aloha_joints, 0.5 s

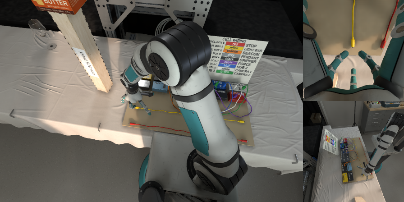R joints -49 36 112 -2 33 -78, 380 360 95, 0 -3 -100, -62 79 -2, 135, tips 0 -118 127, 112 -37 129, 13 18 147, -51 69 147, -21 -7 147. Torso joints 662. Base. Camera 5 200 869, 46 8 -88, 17 -99 0
[-0.851, 0.633, 1.955, -0.031, 0.578, -1.360, 0.85, 0.000, -0.118, 0.127, 0.112, -0.037, 0.129, 0.013, 0.018, 0.147, -0.051, 0.069, 0.147, -0.021, -0.007, 0.147, 0.662, 0.000, 0.000, 0.000]

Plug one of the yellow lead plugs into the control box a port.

[-0.820, 0.750, 1.969, 0.130, 0.374, -1.537, 0.85, 0.000, -0.118, 0.127, 0.112, -0.037, 0.129, 0.013, 0.018, 0.147, -0.050, 0.069, 0.147, -0.021, -0.007, 0.147, 0.663, 0.000, 0.000, 0.000]
